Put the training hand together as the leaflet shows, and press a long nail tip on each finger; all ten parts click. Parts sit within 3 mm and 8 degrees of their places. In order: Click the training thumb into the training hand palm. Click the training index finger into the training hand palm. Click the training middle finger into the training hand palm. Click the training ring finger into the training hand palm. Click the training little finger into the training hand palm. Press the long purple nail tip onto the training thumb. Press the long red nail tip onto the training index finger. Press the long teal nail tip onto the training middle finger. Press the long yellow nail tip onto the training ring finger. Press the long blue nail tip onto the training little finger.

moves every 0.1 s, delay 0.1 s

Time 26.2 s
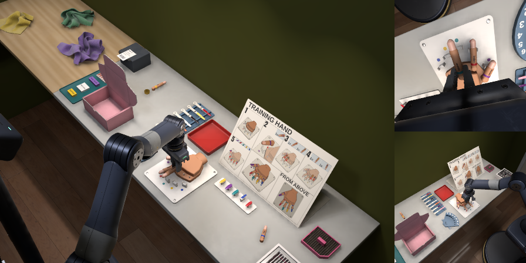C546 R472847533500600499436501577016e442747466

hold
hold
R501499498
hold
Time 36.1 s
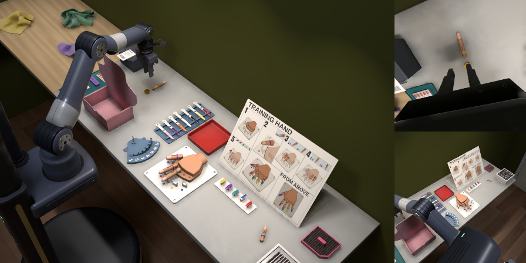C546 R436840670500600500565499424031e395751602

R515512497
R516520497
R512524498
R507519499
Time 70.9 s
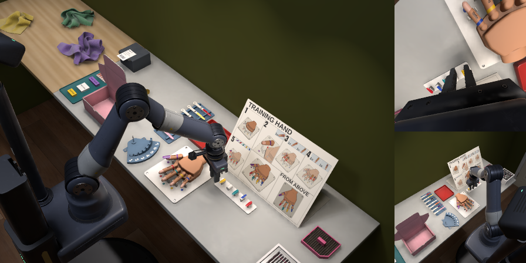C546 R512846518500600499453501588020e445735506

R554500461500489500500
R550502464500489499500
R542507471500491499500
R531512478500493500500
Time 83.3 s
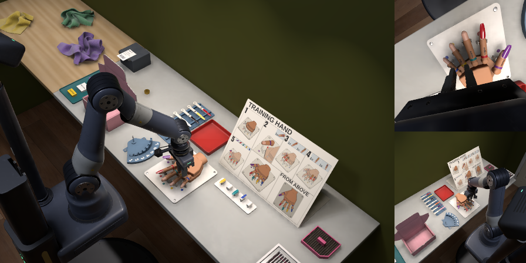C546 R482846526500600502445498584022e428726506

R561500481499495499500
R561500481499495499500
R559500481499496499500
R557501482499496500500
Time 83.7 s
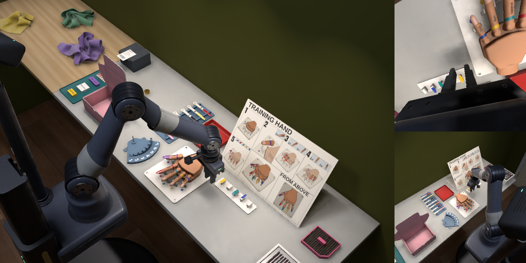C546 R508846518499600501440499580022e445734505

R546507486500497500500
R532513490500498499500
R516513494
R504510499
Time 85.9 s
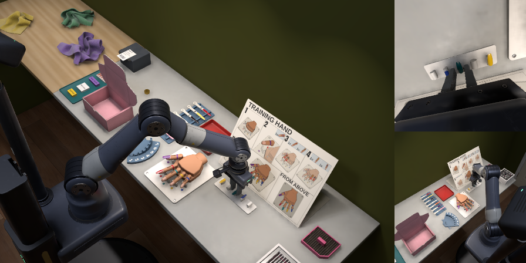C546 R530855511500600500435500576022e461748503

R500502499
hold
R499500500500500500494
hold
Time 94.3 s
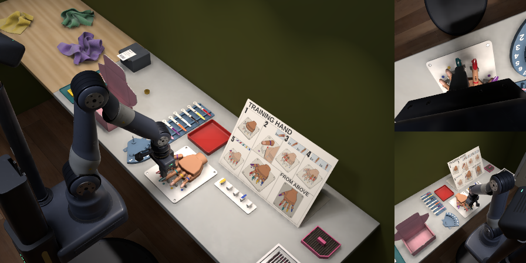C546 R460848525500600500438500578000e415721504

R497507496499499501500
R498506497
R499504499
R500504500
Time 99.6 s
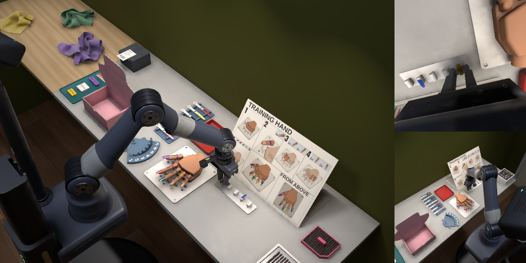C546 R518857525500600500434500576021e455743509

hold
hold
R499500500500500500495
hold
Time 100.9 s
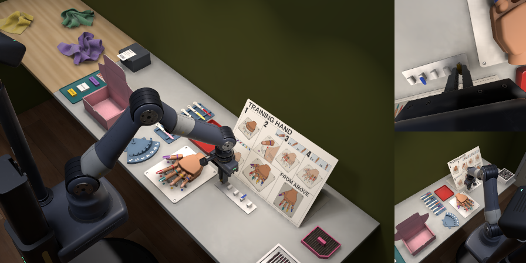C546 R518853525500600500434500576012e454742509

R454484494502497502500
R446494492502497503500
R442499492503496503500
R443500493503496503500
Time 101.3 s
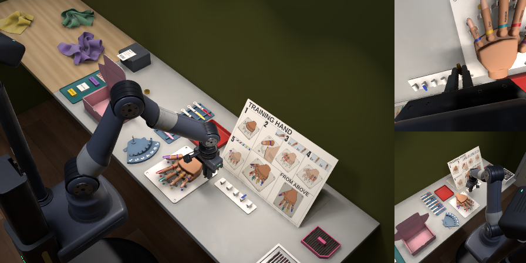C546 R499846523498600503432497573011e440731506

R444500493503496502500
R448500493503497502500
R457504494502497502500
R470509496501498502500
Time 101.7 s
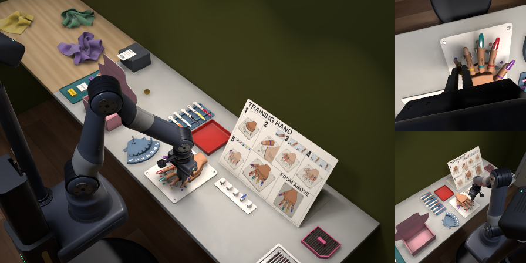C546 R476846519495600507428492569011e425724502

R484510498
R495508499
hold
R501501500
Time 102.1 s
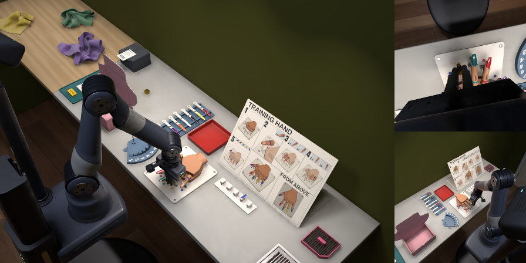C546 R467850518493599508427490567011e423723502

R500500500
hold
R500500500500499500504
hold
R500500499500500500500
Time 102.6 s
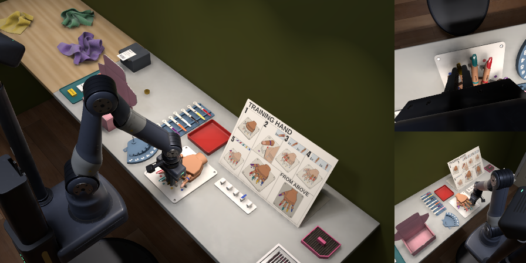C546 R467850518493599508427490567011e424723502

hold
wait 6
R501500500
hold
R500500500
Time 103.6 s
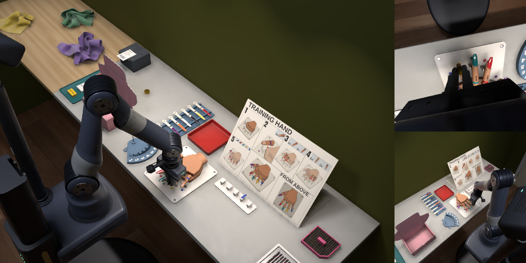C546 R468850518493599508426490567011e424723502

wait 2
R500502501498500496500
R500505501497499494500
R499506501498499495500
R500506500499500498500
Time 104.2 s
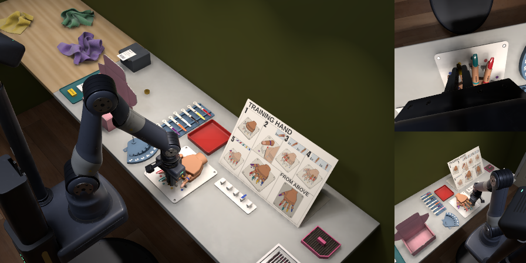C546 R467851519498600505426495567011e423723503

R500506500
R499507500
R499507500
R499508500
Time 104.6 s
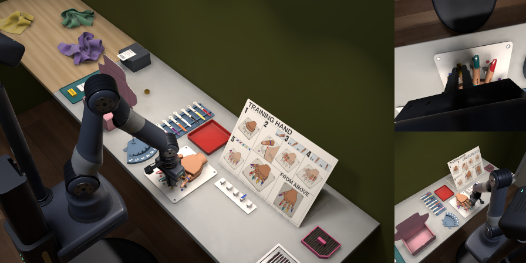C546 R468853519500600504425497567011e424724503

R499508500
hold
R499504500
R499501500
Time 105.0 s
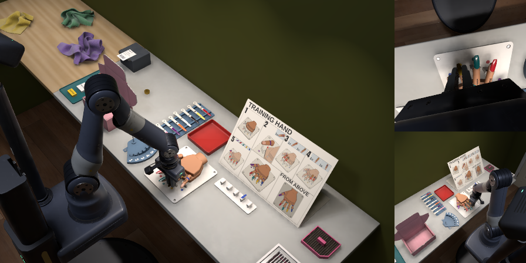C546 R468854519500600504425497567011e425724503

R499500500
hold
hold
R499500500500500500510
R499500500500500500505
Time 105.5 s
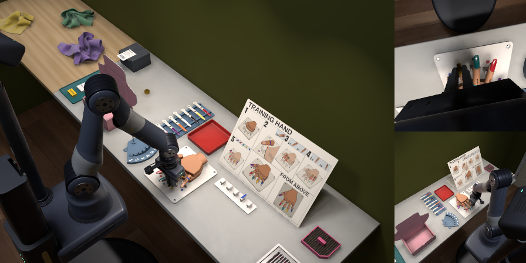C546 R468853519500600504426497567011e424724503

hold
hold
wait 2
R500493500499500500500
R501486501
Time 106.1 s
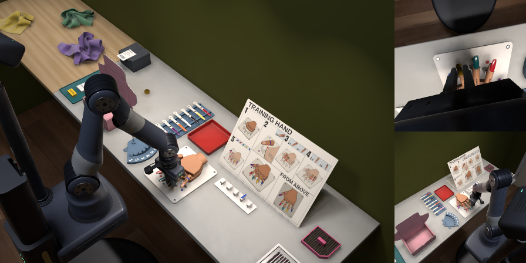C546 R467853519500600504426497567016e424724503

R502487502498501500500
R502493502497501500500
R502497501
R501499500499500500500
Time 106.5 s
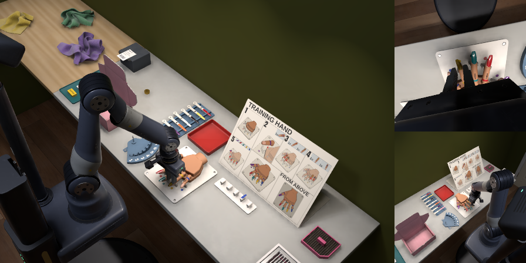C546 R468849520500600501426499567016e421723503

hold
R499500500500500500484
hold
hold
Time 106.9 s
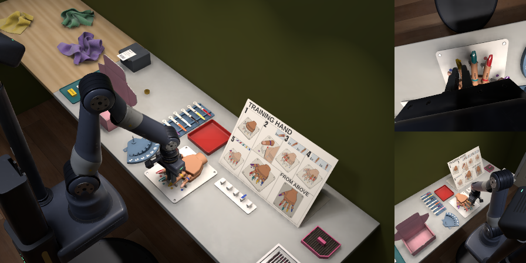C546 R468849520500600500426500567006e421723503

hold
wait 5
R499504498
R498508496
R499507497
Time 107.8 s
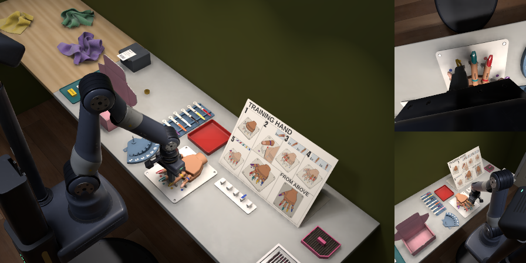C546 R468849519500600500426500567000e421723503

R500505499
R500504500
R500504500
R500505500
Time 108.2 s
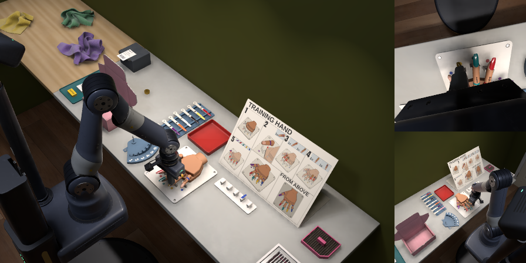C546 R468852519500600500426500567000e423723504

R500506500499500500500
hold
hold
R500501500
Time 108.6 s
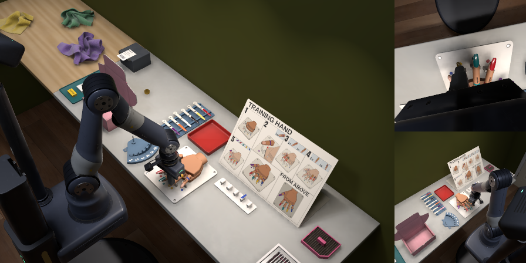C546 R468852519500600499426501567000e423723504

R500498500
R500495500
R500494500
R500496499
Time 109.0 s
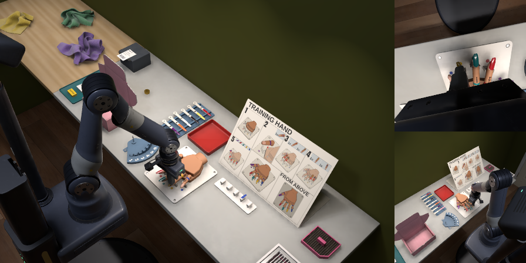C546 R468851519500600499426500567000e422723504

hold
hold
hold
R503493500501504500519
R507487499501510500500
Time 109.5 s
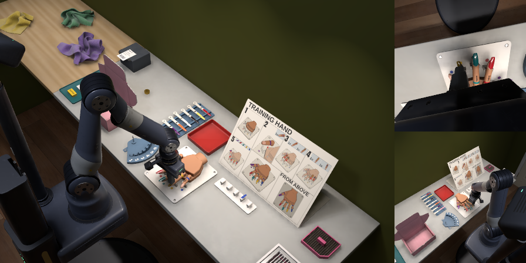C546 R468850519500600499426500567000e422723503

R512490498502518500500
R518496497503526500500
R521500496503530500500
R522500497503531500500
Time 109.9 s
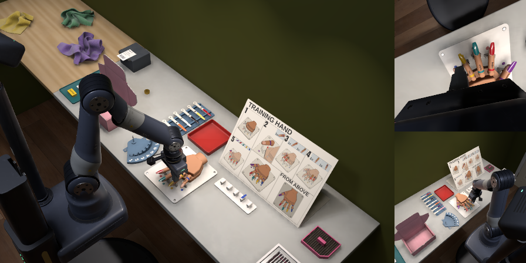C546 R473846518500600502446498584000e422723502

R523499497503531500500
R522500496503531500500
R522500496504531499500
R522500497504530499500
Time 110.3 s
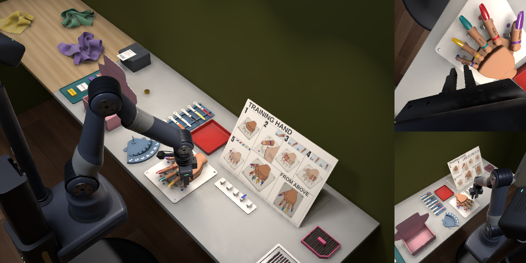C546 R483846517502600506491494599019e427725501

R523499497503531500500
R522500496503531500500
R522500496503531499500
R523499496503531498500
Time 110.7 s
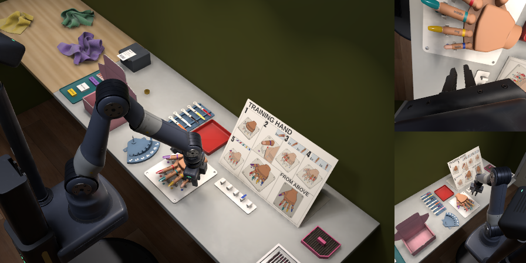C546 R493846516506599509536490593019e432727501

R522499497502530498500
R522500496502531498500
R522500496502532498500
R522499496501531497500
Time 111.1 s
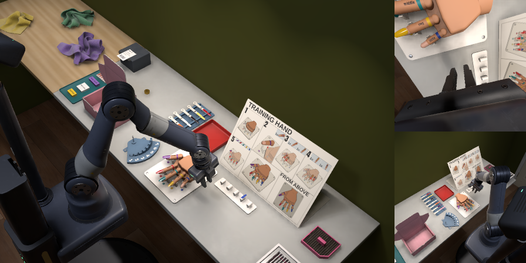C546 R503847514512599508574486565019e437729501

R522499496501531497500
R522499496501531497500
R522500495500532497500
R521500496500531496500
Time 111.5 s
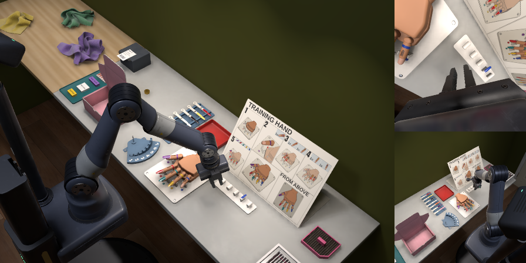C546 R513846512518598502595482524019e441731502

R521499496500531496500
R521499495500531496500
R520499495500531497500
R520499495500531497500
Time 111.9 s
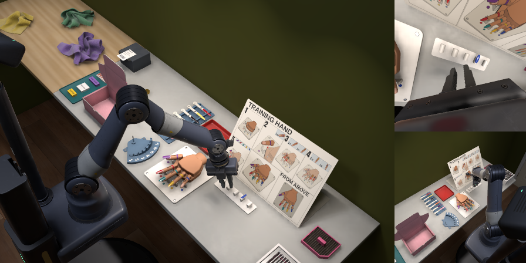C546 R522846510522597492595477479019e446735504

R520500496500531496500
R519502496500530496500
R517507494500525497500
R514513493500518498500
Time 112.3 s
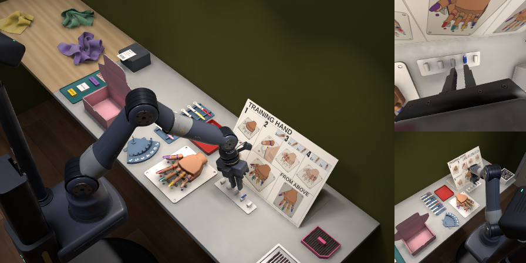C546 R531847509520596482574473438019e453740506

R508514495500510499500
R503511497
hold
hold
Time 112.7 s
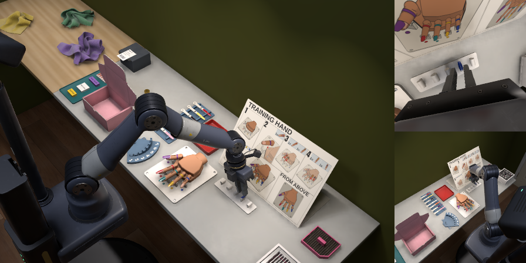C546 R536852507518596478562472427019e459746507

R499499500
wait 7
R499499499
hold
hold
R499499500
hold
R499500500
R500504499500500499500
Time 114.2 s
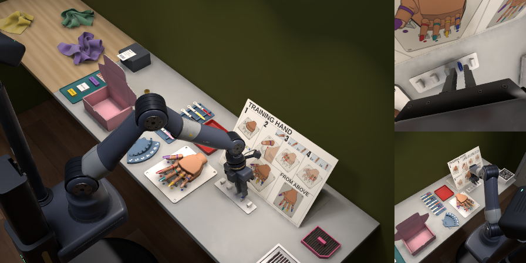C546 R536852506518596478562472427019e458746507

R501508498
R502508497500500499500
R501507498
R500504499
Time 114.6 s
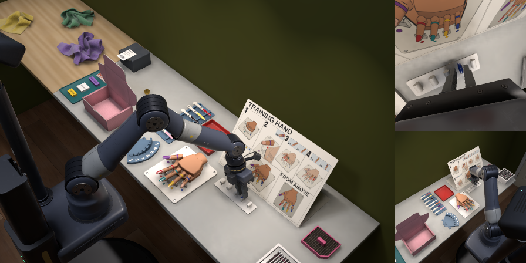C546 R536855506519596478562471427019e460747507

R500502499
hold
hold
R499499500500500500494
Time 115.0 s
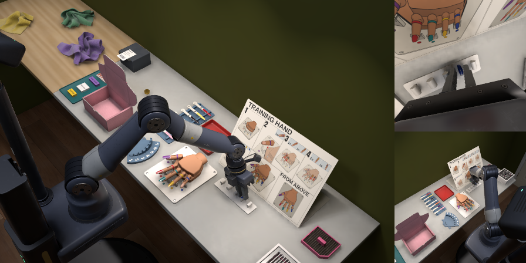C546 R537857505519596478562471427019e460748506

hold
hold
R500499499500500500496
hold
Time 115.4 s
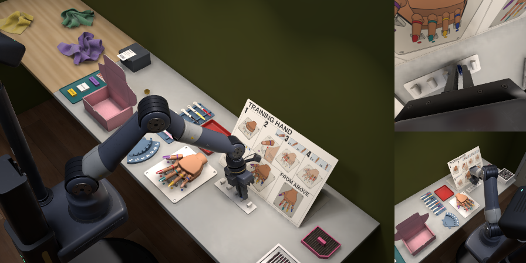C546 R536857505519596478562471427013e460748507

R499499500500500500497
hold
R499500500500500500497
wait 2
R499500499500500500507
hold
